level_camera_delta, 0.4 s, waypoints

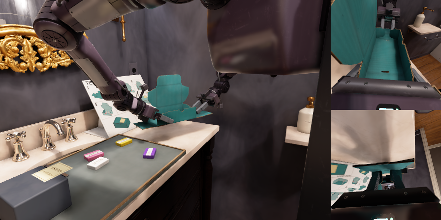R 142 242 948, -74 50 -46, 53 0 -85, 36. L -15 249 847, 73 50 46, 53 0 -85, 105. Base. Camera 344, -1 24 97, 100 3 0

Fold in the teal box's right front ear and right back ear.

R495499497500500500499 L501500500500500500495 B500500500
